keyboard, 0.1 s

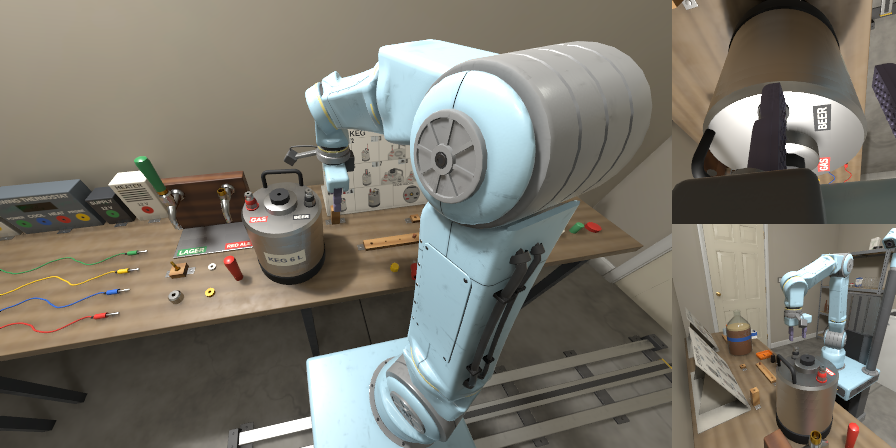R -5 353 439, 0 100 -1, 14 -1 -99, 51. Camera 633, 0 73 68, 100 0 0

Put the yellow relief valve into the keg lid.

> d16 f12 s4 q8 x5
